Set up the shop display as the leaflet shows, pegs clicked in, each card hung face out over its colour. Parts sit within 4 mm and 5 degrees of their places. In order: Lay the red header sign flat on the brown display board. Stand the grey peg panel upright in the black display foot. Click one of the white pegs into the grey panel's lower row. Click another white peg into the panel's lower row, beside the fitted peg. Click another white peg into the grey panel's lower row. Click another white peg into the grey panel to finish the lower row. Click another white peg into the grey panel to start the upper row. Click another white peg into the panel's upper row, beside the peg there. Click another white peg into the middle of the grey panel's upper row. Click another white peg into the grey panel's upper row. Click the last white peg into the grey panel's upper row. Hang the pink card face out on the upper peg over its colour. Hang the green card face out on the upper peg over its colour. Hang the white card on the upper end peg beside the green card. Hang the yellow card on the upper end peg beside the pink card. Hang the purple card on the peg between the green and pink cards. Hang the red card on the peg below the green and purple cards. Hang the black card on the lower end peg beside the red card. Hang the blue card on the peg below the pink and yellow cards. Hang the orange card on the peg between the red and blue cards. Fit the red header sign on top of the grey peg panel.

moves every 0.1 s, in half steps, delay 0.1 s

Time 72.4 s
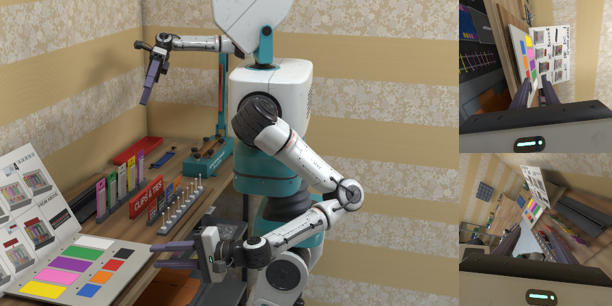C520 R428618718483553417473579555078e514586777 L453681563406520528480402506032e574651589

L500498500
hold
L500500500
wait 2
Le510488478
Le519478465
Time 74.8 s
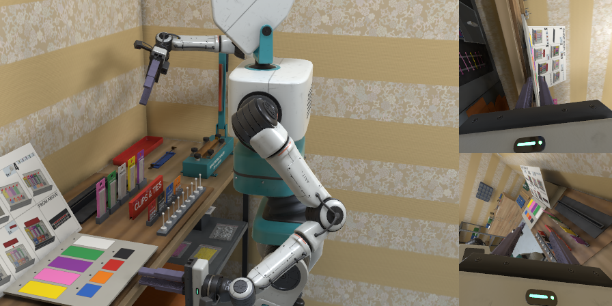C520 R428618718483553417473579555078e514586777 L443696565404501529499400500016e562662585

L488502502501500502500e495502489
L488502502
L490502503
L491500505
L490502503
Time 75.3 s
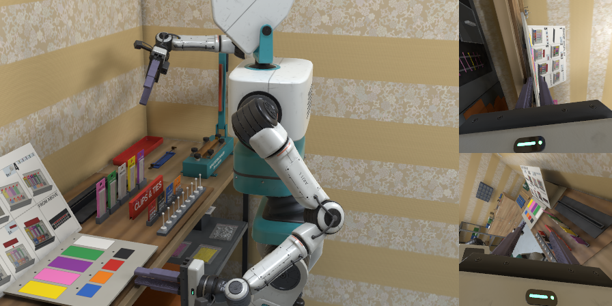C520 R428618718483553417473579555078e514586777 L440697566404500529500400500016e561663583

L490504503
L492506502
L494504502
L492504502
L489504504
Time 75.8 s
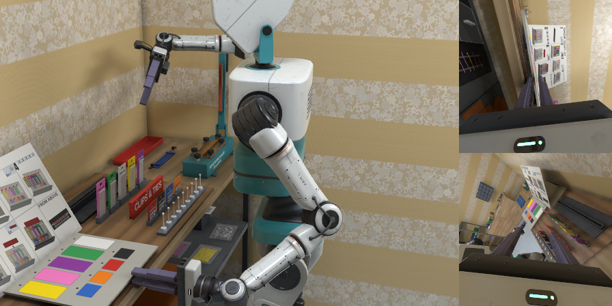C520 R428618718483553417473579555078e514586777 L438697567404500529500400500015e560664583

L487504504e498502488
L487504504
L487502504
L485502505
L485504505
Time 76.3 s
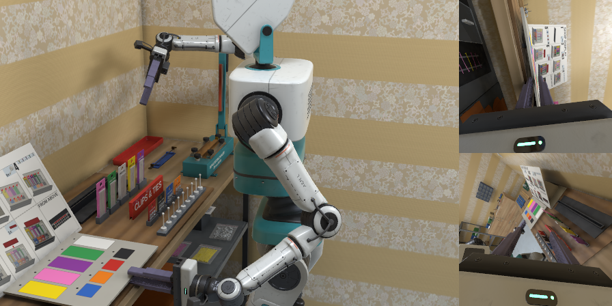C520 R428618718483553417473579555078e514586777 L436697568404500529500400500015e559664582

L487502504
L487502504
L485502505
L487502504
L489502505
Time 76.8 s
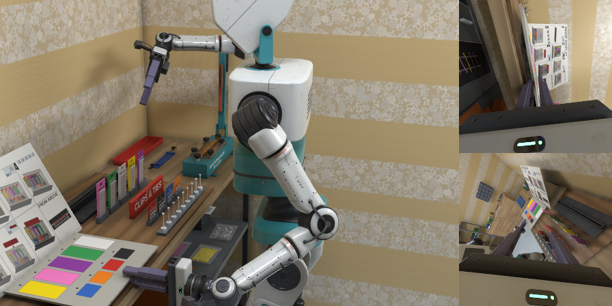C520 R428618718483553417473579555078e514586777 L432697568404500529500400500015e557665581

L493502504
hold
hold
R500500500500500500462 L498502501500500500484
hold
hold
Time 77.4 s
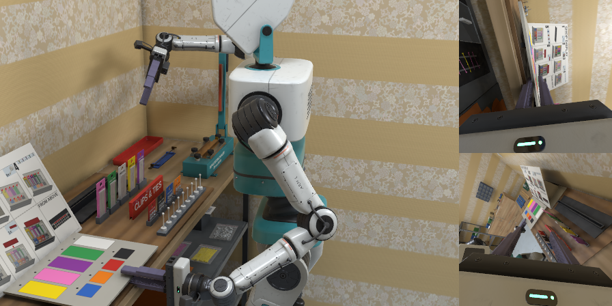C520 R428618718483553417473579555078e514586777 L431697569404500529500400500012e556666581

hold
R500500500
hold
hold
hold
hold
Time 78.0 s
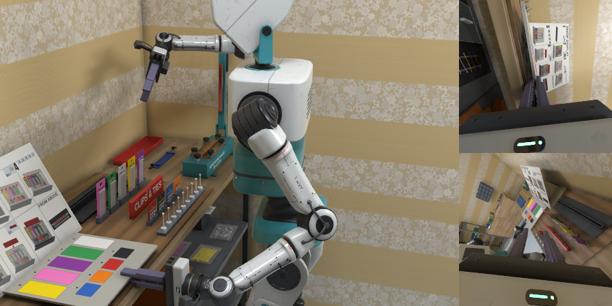C520 R428618718483553417473579555040e514586777 L431698569404501529499400500006e556666581

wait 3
L500492500
L504472499
L506448498
L508422500e532476482
L510406499502502506500
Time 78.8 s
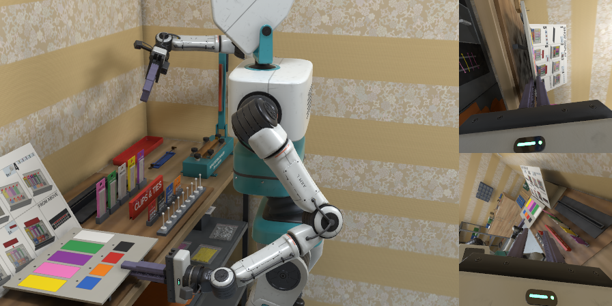C520 R428618718483553417473579555040e514586777 L432690569404502529498400501006e559664580

L510400505502506508500
R498498494 L508402512505510511500
R496496474497502499500 L504412528509518514500
R495490449496502499500 L500428542512524517500
R493486425494502500500 L496448549514528519500
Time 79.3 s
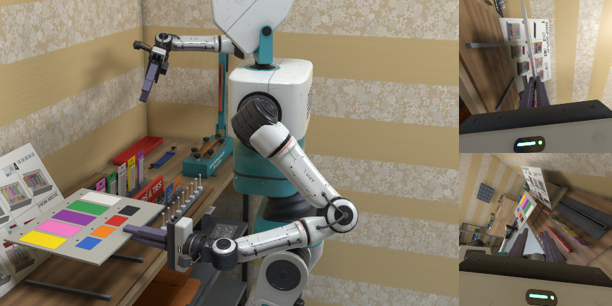C520 R427617714483552416474579555040e514586777 L434666573408495539504400496006e567656571

R490482407491504499500 L494464550515528521500e463524482
R488480395489504499500 L494470550517528520500e459524481
R488480393489504499500 L496472549516528518500e456526486
R488484395489504499500 L498472549514528517500e455528489
R488490399490504501500 L498472547514528517500e451528490
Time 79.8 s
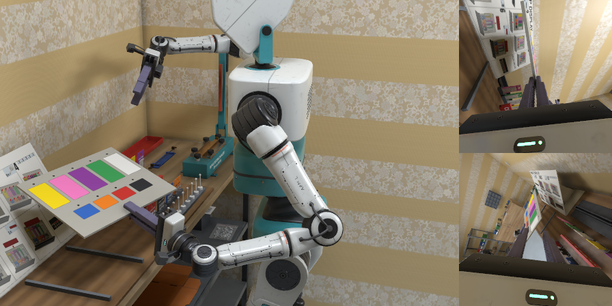C520 R424612688481545413476584549040e508584774 L433657587425475561517403480006e557662565

R488498407492502500500 L498472547514528517500e447526491
R486506414496502499500 L498472547516528518500
R485514423496502499500 L498472547516528518500
R488518433e463498474 L499474544514528517500
R489518451e470494476 L500478535510522514500
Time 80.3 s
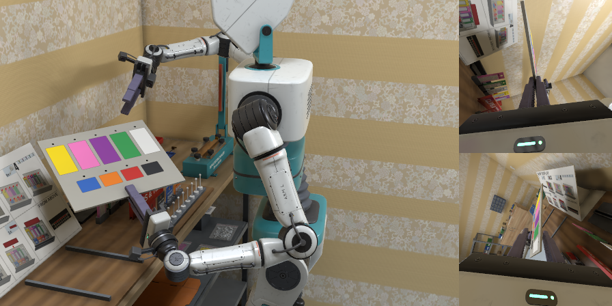C520 R421614663480540411477587544040e497582768 L433650599449456574523410462006e542669563

R492514467e481498485 L499482525509516510500
R497506484 L500490513
hold
hold
L502496499504500501500
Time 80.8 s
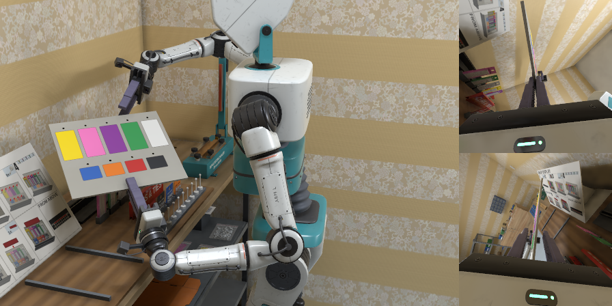C520 R419616657480540411477587544040e492582764 L433647604459451577524413457006e534671562

R499502498
R495510485
R494516473499500503500 L500498500
R492518467
R491518465
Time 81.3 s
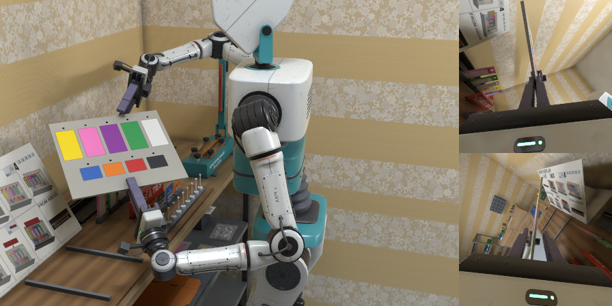C520 R418619653479539410476587544040e490583762 L433647604459450577523413456006e534671562

R493516464
R494514468
R494512473
R495510478
hold
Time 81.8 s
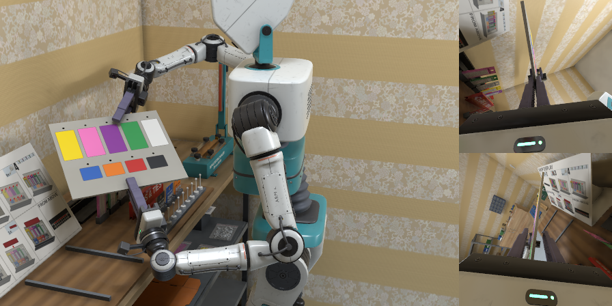C520 R416623645479539410476587544040e484584757 L433647604459450577523413456006e534671562

hold
hold
R500500500500500500460
hold
hold
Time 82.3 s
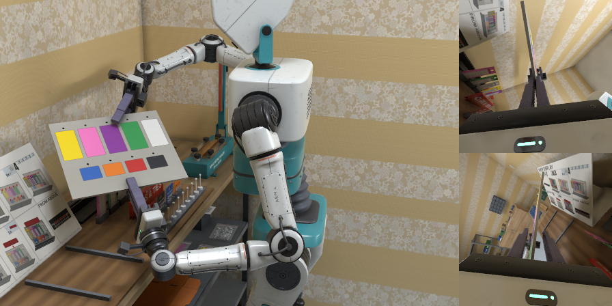C520 R416623644479539410476587544040e483585756 L433647604459450577523413456006e534671562

hold
hold
hold
hold
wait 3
L500498500502500499524
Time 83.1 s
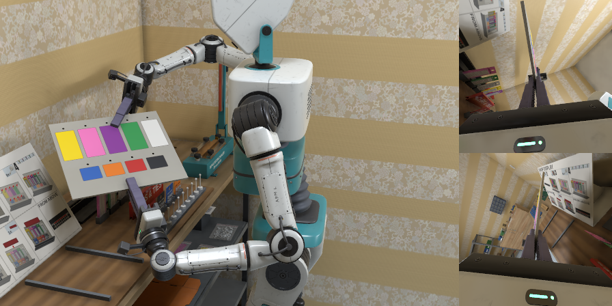C520 R416623644479539410477587543006e483585756 L433647604459451577523413457006e534671562

hold
hold
hold
L500498500503500501500
L500500500
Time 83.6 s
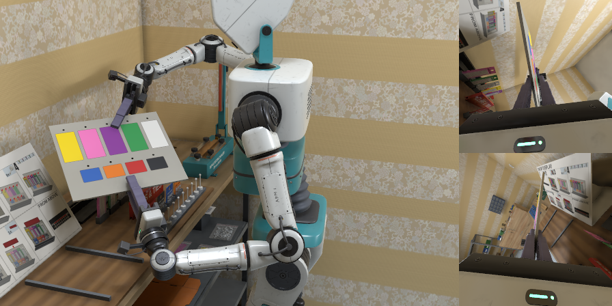C520 R416624644479540411476586544006e483585756 L433647604459450577523413456029e534671562

hold
hold
L505504494
L512514479
L521528460
L530536447496500501500
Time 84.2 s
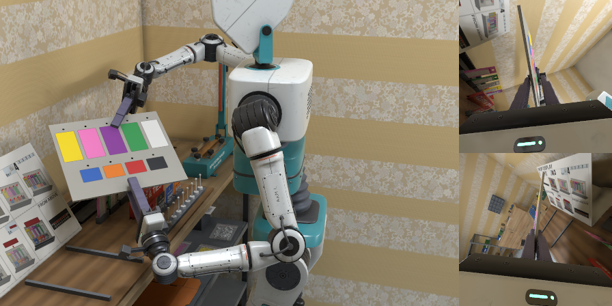C520 R416623644479540411476586545006e483584756 L434649601459450576524413456030e535671562

R501494502499498503500 L530536449491502505500
R496486514505492509500 L516522476476502510500
R491478526510488514500 L501506504463502516500
R490472535512484519500 L492494521457502517500
R488468537515482522500 L488490529455502518500
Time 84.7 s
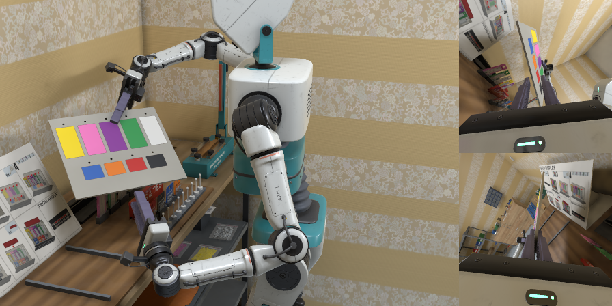C520 R415620648483545412466581548006e483582756 L438655594464464586531408474030e535668555

R487466540516482524500 L487490531455502518500e484480455
R488468537516480524500 L487490531455502518500
R488470537515480522500 L486490529455502518500
R486472538515482522500 L485488528455502518500
R485474540516482524500 L485490528455502518500
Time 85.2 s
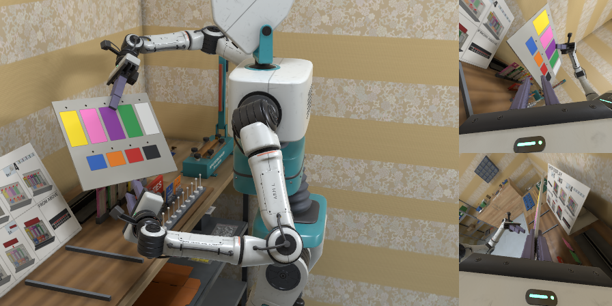C520 R412612659488557419440561552006e484577754 L435652602469498595546412513030e531663543

R485478540516482524500 L485490526455502518500
R485482538515482522500 L485490526455502518500
R486484538517482522500 L484488524455502518500
R487486540518480524500 L484488524456502520500
R485488540518480524500 L484490522456502520500
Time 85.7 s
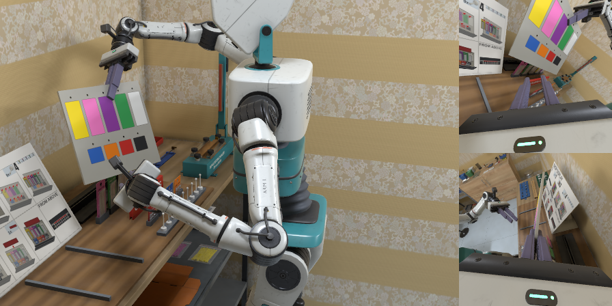C520 R408608670488569428420536548006e483573751 L430649609469533589561435545030e521653531

R485490540515480522500e500486492 L482488522457502517500
R483492541515482522500 L482488522457502517500
R479496542518482524500 L484488522455502518500
R478500543517482520500 L485486519457502517500
R472508538513488515500 L485488513465502515500
